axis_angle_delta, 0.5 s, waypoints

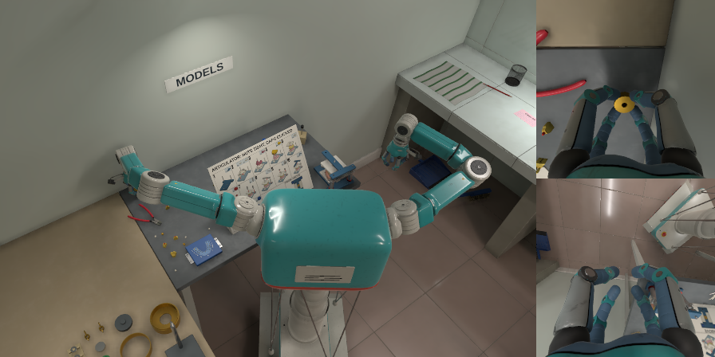R 395 -322 158, -1 0 -100, 1 100 0, 28, tips 0 -21 123, 20 0 123, 0 21 123, -20 0 123. L 336 749 37, 5 4 -100, 17 98 5, 22, tips 0 17 122, 19 0 123, 0 -19 122, -17 0 123. Base. Camera -805 197 1474, 64 0 -77, 1 -100 2

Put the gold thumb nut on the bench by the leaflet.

right position: 0.0 0.0 0.0; gripper: 2.8; thumb: 0.0 0.0 0.0; index: 0.1 0.0 0.0; middle: 0.0 0.1 0.0; ring: -0.1 0.0 0.0
left position: 1.7 -11.6 15.8; gripper: 0.7; thumb: 0.0 -1.0 -0.4; index: -1.7 0.0 -0.8; middle: 0.0 1.4 -0.6; ring: 1.7 0.0 -0.8
base: 0.0 0.0 0.0
